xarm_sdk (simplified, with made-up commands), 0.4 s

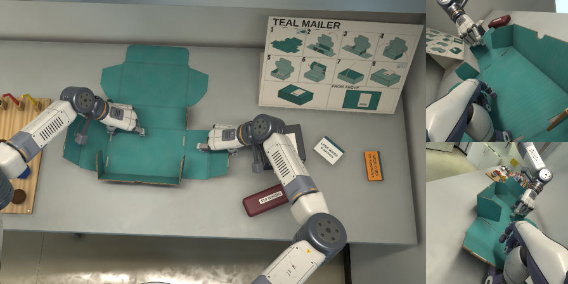R 562 -211 856, 1 16 -99, 3 99 16, 28, tips 16 17 107, 16 77 108, 6 43 74, -10 40 66, -22 39 60. L 620 60 836, 0 0 -100, 3 100 0, 47, tips 16 -4 123, 15 -89 124, 6 -44 74, -10 -40 66, -21 -39 60. Base. Camera 104 -216 2201, 34 1 -94, 4 -100 0
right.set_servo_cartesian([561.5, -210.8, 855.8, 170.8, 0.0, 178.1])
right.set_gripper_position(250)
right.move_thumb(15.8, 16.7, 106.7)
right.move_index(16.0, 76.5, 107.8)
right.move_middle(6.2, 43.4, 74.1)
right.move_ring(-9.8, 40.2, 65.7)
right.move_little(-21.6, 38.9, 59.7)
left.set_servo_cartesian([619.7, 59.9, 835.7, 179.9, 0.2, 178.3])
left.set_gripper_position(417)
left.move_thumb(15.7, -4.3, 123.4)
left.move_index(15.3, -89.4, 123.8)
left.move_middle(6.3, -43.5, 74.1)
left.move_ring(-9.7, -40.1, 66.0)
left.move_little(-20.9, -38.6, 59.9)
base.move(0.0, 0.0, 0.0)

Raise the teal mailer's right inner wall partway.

right.set_servo_cartesian([568.5, -167.6, 881.4, 175.3, -0.3, 178.1])
right.set_gripper_position(354)
right.move_thumb(13.7, 7.7, 115.8)
right.move_index(14.9, 84.3, 117.0)
right.move_middle(6.2, 43.3, 74.4)
right.move_ring(-9.9, 40.4, 66.2)
right.move_little(-21.2, 39.4, 59.6)
left.set_servo_cartesian([618.7, 60.8, 814.5, 180.0, -0.4, 178.1])
left.set_gripper_position(285)
left.move_thumb(13.6, -15.8, 123.4)
left.move_index(14.4, -86.7, 124.8)
left.move_middle(6.3, -43.4, 74.4)
left.move_ring(-9.8, -40.3, 66.3)
left.move_little(-20.7, -38.5, 60.0)
